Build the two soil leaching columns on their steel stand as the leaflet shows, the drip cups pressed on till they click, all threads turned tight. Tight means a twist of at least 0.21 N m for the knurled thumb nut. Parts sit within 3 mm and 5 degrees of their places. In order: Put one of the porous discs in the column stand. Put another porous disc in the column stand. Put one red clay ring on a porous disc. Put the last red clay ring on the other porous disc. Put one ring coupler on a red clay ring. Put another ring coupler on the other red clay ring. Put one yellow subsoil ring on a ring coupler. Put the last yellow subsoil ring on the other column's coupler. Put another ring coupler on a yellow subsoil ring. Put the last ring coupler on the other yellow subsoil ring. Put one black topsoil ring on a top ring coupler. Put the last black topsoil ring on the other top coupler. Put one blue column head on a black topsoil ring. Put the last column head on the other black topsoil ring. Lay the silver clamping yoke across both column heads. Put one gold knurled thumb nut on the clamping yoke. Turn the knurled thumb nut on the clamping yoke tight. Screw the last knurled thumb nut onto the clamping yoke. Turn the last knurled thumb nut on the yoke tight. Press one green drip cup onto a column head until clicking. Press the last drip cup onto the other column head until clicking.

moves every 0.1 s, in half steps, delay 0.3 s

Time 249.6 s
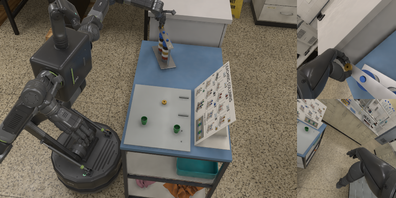C549 R441716389500600500595500468096t515488623i521606624m504606625r487607622l472604602e369723373 L532773647500600500468500405020t515472624i524436625m505438624r490458557l478459551e447712636

L503498499501562498500
L501498498500560500500
L503498499500560500500
L503498499500560500500
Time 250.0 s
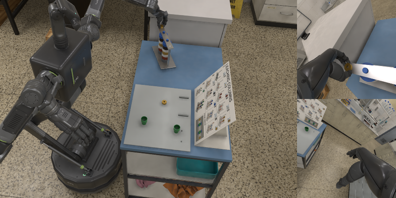C549 R441716389500600500595500468096t515488623i521606624m504606625r487607622l472604602e369723373 L532773647500600500432500427020t515472624i524436625m506438624r490457556l478458551e439705635

L503498499500560500500
L501498498500562500500
L502498496500562500500t498474490i497516495
L502498496500562500500
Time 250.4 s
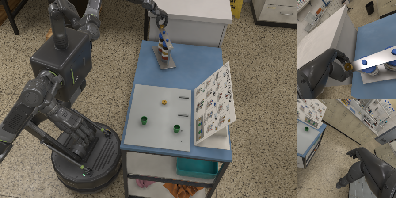C549 R441716389500600500595500468096t515488623i521606624m504606625r487607622l472604602e369723373 L532773647500600500408500460020t517471624i524435625m506438624r490457556l478458551e434704636

L502498496500562500500t495475491m501508497
L502498496500562500500
L502498495500558500500t492475490i498518494m501507497
L501498492500544500500
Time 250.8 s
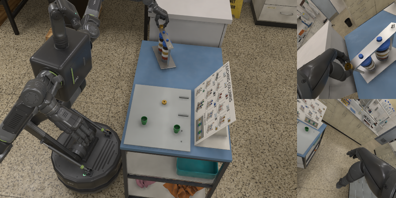C549 R441716389500600500595500468096t515488623i521606624m504606625r487607622l472604602e369723373 L532773648500600500400500500019t520470624i524434626m505438624r490457556l478458551e433711638

L501498492500530500500t490475490
L500496491502524501500
L500496496500494500500t488475490
L502498496500486500500
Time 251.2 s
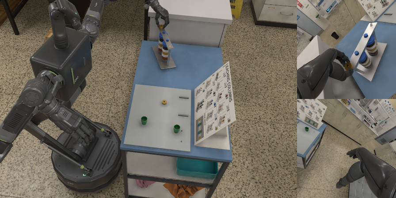C549 R441715389500600500595500468096t515488623i521606624m504606625r487607622l472604602e369723373 L532773648500600499407501536018t522470624i525434626m505439624r490457556l478458551e437718638

hold
Lt488476490
hold
Lt494486496i498510497m501504499
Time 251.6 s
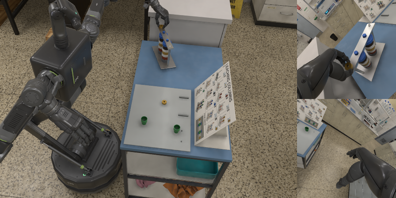C549 R441716389500600500595500468096t515488623i521606624m504606625r487607622l472604602e369723373 L532773648501600499407501536018t520470624i525434626m505439624r490457556l478458551e437718638

L502496496t500498500i500501500m500501500
Lt501500500i500499500m500499500
Lt500501500i500498500m500498500
Li500498500m500497500
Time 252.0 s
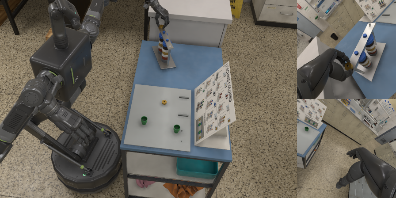C549 R441716389500600500595500468096t515488623i521606624m504606625r487607622l472604602e369723373 L532773648501600499407501536020t519471624i525434626m505439624r490457556l478458551e437718638

Lt499502500i500498500m500497500
Lt497504500i499497500m501494500r500501502l500501501
Lt495504500m501493501r500502506l501502505
Lt496502500i499499500m501495501r500501504l500501504
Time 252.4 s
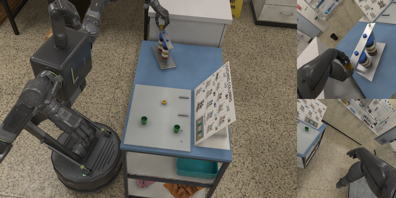C549 R441716389500600500595500468096t515488623i521606624m504606625r487607622l472604602e369723373 L532773648501600499407501537025t521473624i525431626m505436625r490457556l478458551e437718638

Lr500502506l501501506
L501492498t499502500i499498500m501498500r500501505
L502476496l501501504
L502468481t499504500i500497500m500497500r500500502l500500502
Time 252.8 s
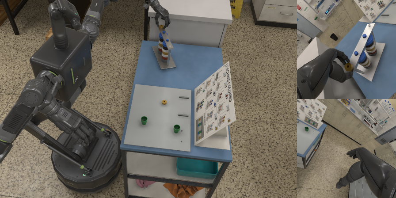C549 R441716389500600500595500468096t515488623i521606624m504606625r487607622l472604602e369723373 L532773648501600499407501537033t516477624i524429626m506429625r490458561l478460555e437718638

L502472451500498500500l500500501
L501480422500496500500r500500501
L503488399500494500500
L503494390499492502500
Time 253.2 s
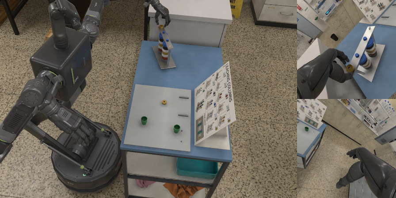C549 R441715389500600500595500468096t515488623i521606624m504606625r487607622l472604602e369723373 L532769646501600499407501537038t515480624i524426626m506427625r490460565l479461559e437717638

L504498382499490502500
L506500382500488500500
L504502382500488500500
L503506383500486500500
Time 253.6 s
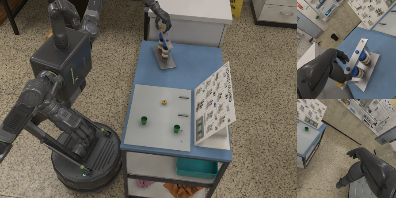C549 R441716389500600500595500468096t515488623i521606624m504606625r487607622l472604602e369723373 L532767626500600500405500532040t515481624i524426626m506426625r490460566l479461559e434713638

L504508386500486500500
L505510384498484499500
L505512384498484499500
L505514384499484502500
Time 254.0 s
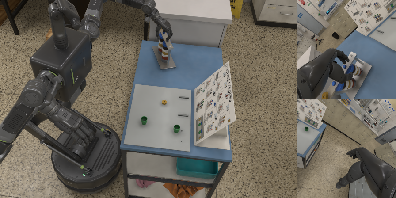C549 R441716389500600500595500468096t515488623i521606624m504606625r487607622l472604602e369723373 L533768603500600500403500524040t515481624i524426626m506426625r490460566l479461559e437711637

L505518384499484502500
L506520387500484500500
L506524387500484500500
L506526387500484500500e604600437
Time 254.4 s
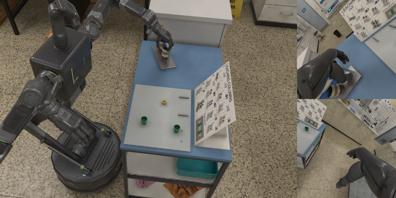C549 R441716389500600500595500468096t515488623i521606624m504606625r487607622l472604602e369723373 L533770580500600500401500513040t515481624i524426626m506426625r490460566l479461559e448718636

L504530386500484500500
L503534390500486500500
L504542392500488500500
L502548396502488501500
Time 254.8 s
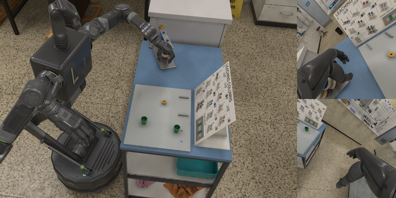C549 R441716389500600500595500468096t515488623i521606624m504606625r487607622l472604602e369723373 L534776557500600500400500502040t515481624i524426626m506426625r490460566l479461559e468739628

L503552399500488500500
L503558403500490500500
L503564409500494500500
L501564422e521538428
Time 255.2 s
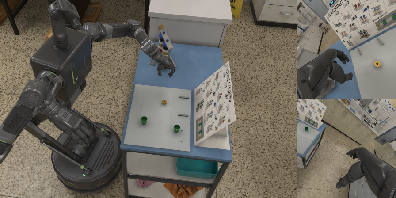C549 R441716388500600500595500468096t515488623i521606624m504606625r487607622l472604602e369723373 L535784535500600500400500493040t515481624i524426626m506426625r490460566l479461559e485754609

L502560442500498500500e509530449
L500554461e502524466
L499544478
L500530491
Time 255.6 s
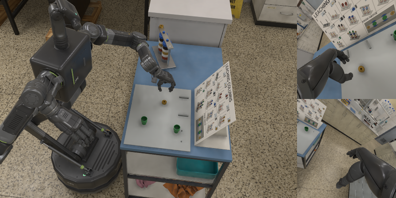C549 R441716388500600500595500468096t515488623i521606624m504606625r487607622l472604602e369723373 L536797518500600500401500489040t515481624i524426626m506426625r490460566l479461559e492765592

L501514498
hold
hold
hold
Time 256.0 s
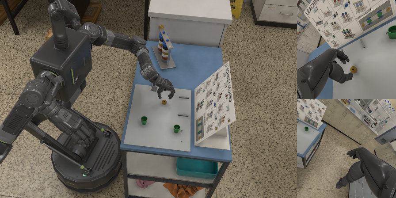C549 R441716388500600500595500468096t515488623i521606624m504606625r487607622l472604602e369723373 L536805513500600500401500488040t515481624i524426626m506426625r490460566l479461559e492769587

hold
hold
L499498506
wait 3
L499514502
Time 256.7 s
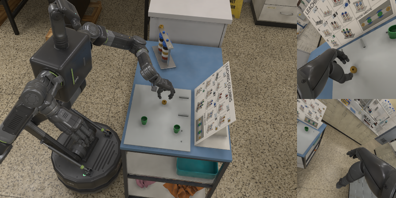C549 R441716388500600500595500468096t515488623i521606624m504606625r487607622l472604602e369723373 L536805514500600500401500488040t515481624i524426626m506426625r490460566l479461559e492769587

L499530502
L499544502
L501546503t500497500i500503500m500503500
L499540502t500495499i500504499m500502499
L501528503t500498500i500502500m500502500
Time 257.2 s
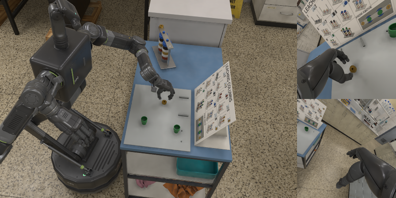C549 R441716388500600500595500468096t515488623i521606624m504606625r487607622l472604602e369723373 L535808514500600500401500488040t515481624i524426626m506426625r490460566l479461559e491770587

L500514500t500499500
hold
hold
Lt500498500i500505499m500503500
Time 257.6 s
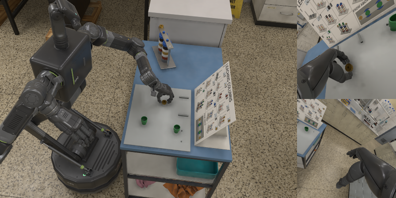C549 R441716388500600500595500468096t515488623i521606624m504606625r487607622l472604602e369723373 L535816514500600500401500488034t515477624i524429625m506428625r490460566l479461559e489773587

Lt500493500i500507499m500505500
Li500506500m500505500
Lt500496500i500504500m500505500
Lt500501500i500499500m500505500
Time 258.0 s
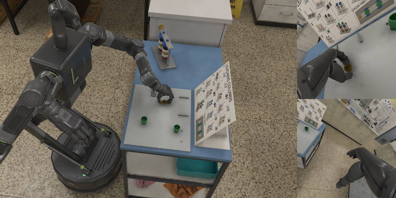C549 R441716388500600500595500468096t515488623i521606624m504606625r487607622l472604602e369723373 L535816514500600500401500488031t515477624i524431625m506430625r490460566l479461559e489773587

Lt500497499i499502499m500501499
Lt501491498i499504499m500502498r500500498l500500498
Lt501490498r500500497l501500497
Lt500492498m500503499
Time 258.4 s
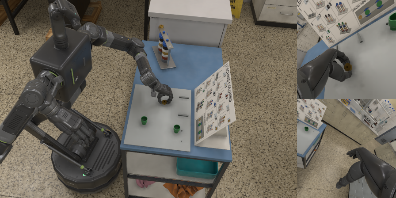C549 R441716388500600500595500468096t515488623i521606624m504606625r487607622l472604602e369723373 L535816514500600500401500488025t515474625i524434625m506435626r490460566l479461559e489773587

Lr500500497l501499497
Li499505499r500500497
Lm500504499l500500498
Lr500500497l500500498
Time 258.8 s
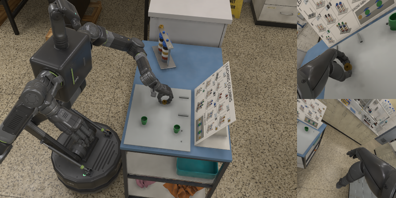C549 R441716388500600500595500468096t515488623i521606624m504606625r487607622l472604602e369723373 L535816514500600500401500488023t515472624i524434625m506434625r490460563l479461557e489773587

Lt501492499l500500498
L501490503t501491498r500499497l500499498
L500474504l500499498
L503456514r500499498
L502444529500496500500l500499499e509472524
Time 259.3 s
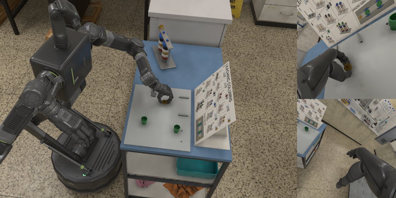C549 R441716388500600500595500468096t515488623i521606624m504606625r487607622l472604602e369723373 L535816514500600500401500488023t515472624i523435625m506434625r490460559l479460553e489773587

L506436551500490500500t501490497i499505498m500505498r499499499
L508434571500486500500i499506498
L511434585500480500500r500499499
L511436594500476500500r500499499
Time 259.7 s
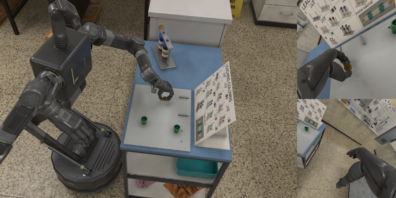C549 R441716388500600500595500468096t515488623i521606624m504606625r487607622l472604602e369723373 L536809516500600500401500488022t515472624i524435625m506434625r490459557l478459551e490770590

L512438597500474500500
L512440597500470500500e483456554
L512442597500470500500
L512442597502470501500
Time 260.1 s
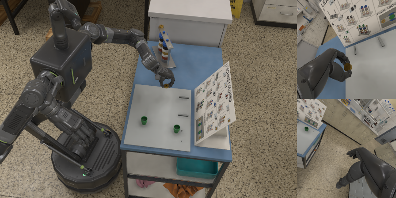C549 R441716388500600500595500468096t515488623i521606624m504606625r487607622l472604602e369723373 L538796532500600500403500475022t515472624i523435625m506434625r490458556l478458551e488763600

L512444601501470503500
L513444600499468502500
L515448600500470500500
L513448600500474500500
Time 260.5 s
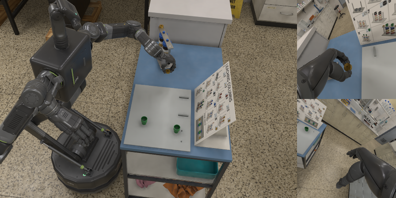C549 R441716388500600500595500468096t515488623i521606624m504606625r487607622l472604602e369723373 L540785552501600500410500456022t515472624i523435625m506434625r490457556l478458551e484755610

L512452601502478501500
L512456601502480501500
L510468592500486500500
L508478582501492498500
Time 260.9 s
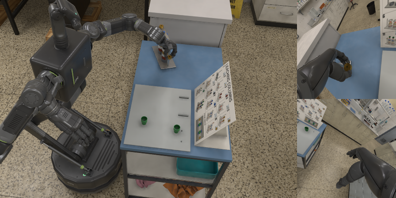C549 R441716388500600500595500468096t515488623i521606624m504606625r487607622l472604602e369723373 L542774572500600499421500438022t515472624i523435625m506434625r490457556l478458551e478747619

L505492563
L503504543
L503508523
L502506510
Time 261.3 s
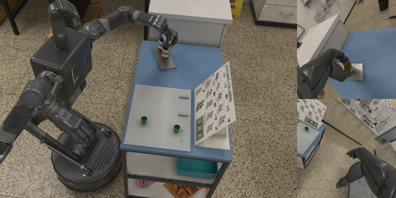C549 R441716389500600500595500468096t515488623i521606624m504606625r487607622l472604602e369723373 L544767591500600500428500431022t515472624i523435625m506434625r490457556l478458551e471740626

hold
hold
hold
hold
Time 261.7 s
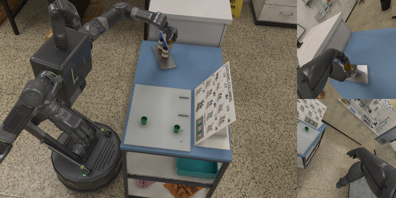C549 R441716389500600500595500468096t515488623i521606624m504606625r487607622l472604602e369723373 L545768597500600500428500430022t515472624i523435625m506434625r490457556l478458551e467737629

hold
L502500496
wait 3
L499498497
L497500497499500502500
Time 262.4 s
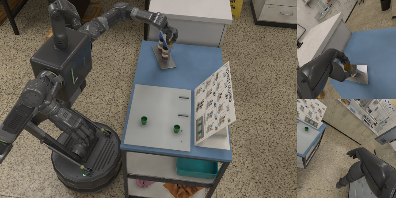C549 R441716389500600500595500468096t515488623i521606624m504606625r487607622l472604602e369723373 L545769596500600500428500430022t515472624i523435625m506434625r490457556l478458551e467737629

L497504497
hold
L500506500
L502508501
L500512500
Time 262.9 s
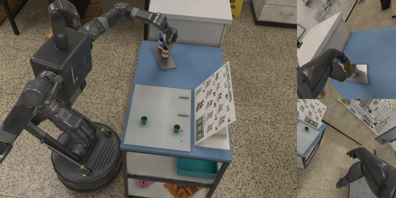C549 R441716389500600500595500468096t515488623i521606624m504606625r487607622l472604602e369723373 L544769596500600500428500430022t515472624i523435625m506434625r490457556l478458551e467737628

L501510498
L501508498
L501506498
L500504500
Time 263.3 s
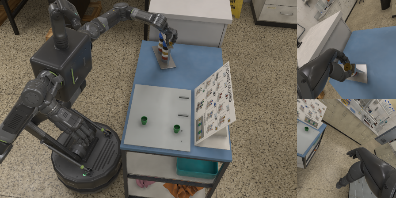C549 R441716389500600500595500468096t515488623i521606624m504606625r487607622l472604602e369723373 L545771596500600500428500430022t515472624i523435625m506434625r490457556l478458551e467737629

hold
hold
L501502498t501495499i500503499m500503499
Lt500501500i500501500m500501500
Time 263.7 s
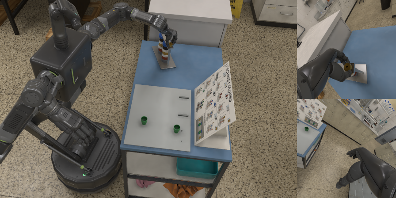C549 R441716389500600500595500468096t515488623i521606624m504606625r487607622l472604602e369723373 L545772596500600500428500430022t515472624i523435625m506434625r490457556l478458551e467738629

Li500499500m500499500
Lt500502500i500498500m500498500
Lt500502500i500497500m500498500
Lt500503500i500497500m500497500
hold
Lt500502500i500498500m500498500r500501502l500501501
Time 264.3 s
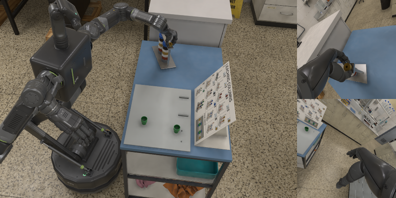C549 R441716389500600500595500468096t515488623i521606624m504606625r487607622l472604602e369723373 L545773596500600500428500430026t515473624i524433625m506432625r490457556l478458551e467738629

L501498513r500503503l500500503
L503496538t500502500r500502506l500501503
L512494553i500499500r500501504l501502506
L522496549r500500503
L535498529t501495500r500500502
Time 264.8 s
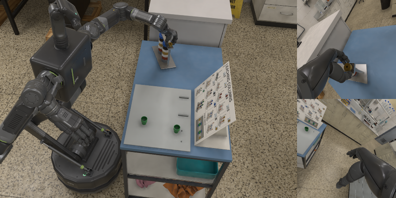C549 R441716388500600500595500468096t515488623i521606624m504606625r487607622l472604602e369723373 L545773598500600500428500430032t515477624i524430625m506429625r490460558l478459553e466737629

L543500506t503493500r500500502e527520483
L541502481r500500502
L529500463501500498500
L508502453t505500501
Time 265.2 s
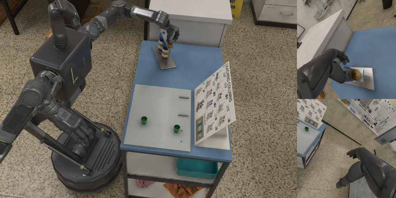C549 R441716389500600500595500468096t515488623i521606624m504606625r487607622l472604602e369723373 L549772606500600500428499430035t513479624i524429625m506429625r490460563l479461558e464735630

L485500454t505504501
L466502468t504507501
L455502489t500510501
L457500514t497510501
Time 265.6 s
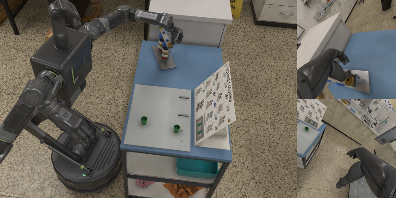C549 R441716389500600500595500468096t515488623i521606624m504606625r487607622l472604602e369723373 L553772600500600500428500430026t516470623i524429625m506429625r490460564l479461558e471740626

L470500535t493508501
L489500545t491504500
L513500545t491497500
L534502528t494493499
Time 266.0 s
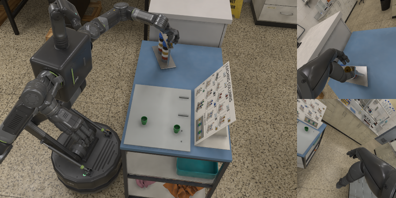C549 R441716388500600500595500468096t515488623i521606624m504606625r487607622l472604602e369723373 L546772598500600500428500431037t522481625i524429625m506429625r490460564l479461558e467737629

L543502506t498492499
L540500483t501493499
L529498465t504495500
L508500453t506498501
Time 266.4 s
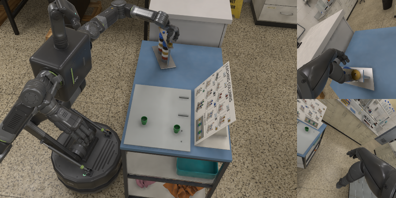C549 R441716389500600500595500468096t515488623i521606624m504606625r487607622l472604602e369723373 L549772606500600500428500430038t511482624i524429625m506429625r490460564l479461558e464734631

L485502454t507502501
L466502468t506508502
L454502486t503512502
L456502511t498515502
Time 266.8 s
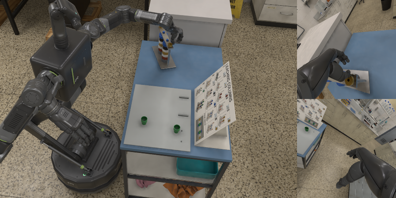C549 R441716389500600500595500468096t515488623i521606624m504606625r487607622l472604602e369723373 L554772600500600500428500430024t512468623i524429625m506429625r490460564l479461558e470740626

L466502533t494513502
L486500546t491507501
L512500547t491499500
L533500530t494494499
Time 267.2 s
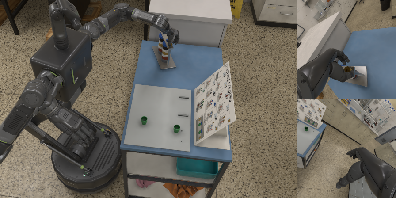C549 R441716388500600500595500468096t515488623i521606624m504606625r487607622l472604602e369723373 L547772598500600500428500431037t523481625i524429625m506429625r490460564l479461558e467738628

L543502506t498493499
L539502482t500493499
L529500465t504494500
L509500454t507496500
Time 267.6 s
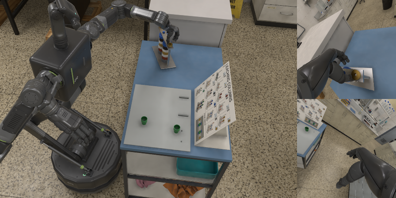C549 R441715389500600500595500468096t515488623i521606624m504606625r487607622l472604602e369723373 L549772606500600500428500430040t511484625i524429625m506429625r490460564l479461558e464735631

L486502452t509501501
L467502466t508507502
L454502486t504513503
L456502511t499515503
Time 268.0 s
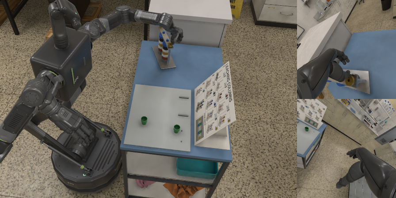C549 R441716389500600500595500468096t515488623i521606624m504606625r487607622l472604602e369723373 L554772601500600500428500430024t511468622i524429625m506429625r490460564l479461558e470741626

L466502533t495513502
L487500545t492507500
L512500542t491500499
L523500532t492494499
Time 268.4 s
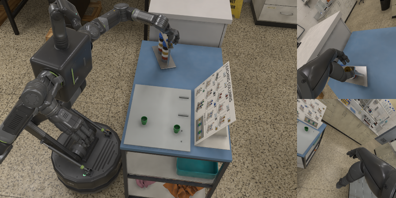C549 R441716388500600500595500468096t515488623i521606624m504606625r487607622l472604602e369723373 L547773598500600500428500431037t524481625i524429625m506429625r490460564l479461558e467738628

Lt496490499
L507500503t500489499
Lt502493500
Lt503497500
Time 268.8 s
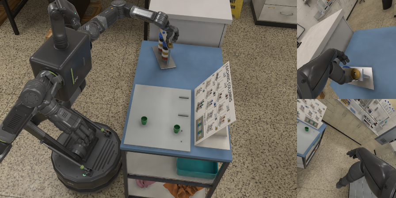C549 R441716389500600500595500468096t515488623i521606624m504606625r487607622l472604602e369723373 L548773606500600500428500430042t511486624i524429625m506429625r490460564l479461558e463735631

L503498497
L518498495t503499500
L532498486
L534500473t505499500
